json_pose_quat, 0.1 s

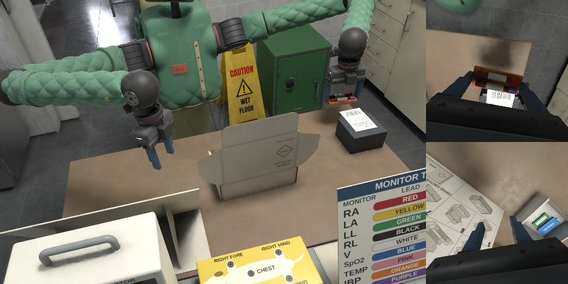R 806 -247 214, 8 5 -100, -69 72 -2, 55. L 664 423 112, 0 0 -100, 24 97 0, 99. Base. Camera 1475 -289 832, -72 20 -67, 33 94 -8
{"right": {"position": [0.806, -0.247, 0.214], "rotation": [0.046, -0.374, 0.926, 0.009], "gripper": 0.055}, "left": {"position": [0.664, 0.423, 0.112], "rotation": [0.001, 0.120, 0.993, 0.000], "gripper": 0.099}, "base": [0.000, 0.000, 0.000]}

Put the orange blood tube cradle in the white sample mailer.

{"right": {"position": [0.807, -0.247, 0.213]}, "left": {"position": [0.678, 0.365, 0.120], "rotation": [-0.002, 0.209, 0.978, 0.001], "gripper": 0.088}}
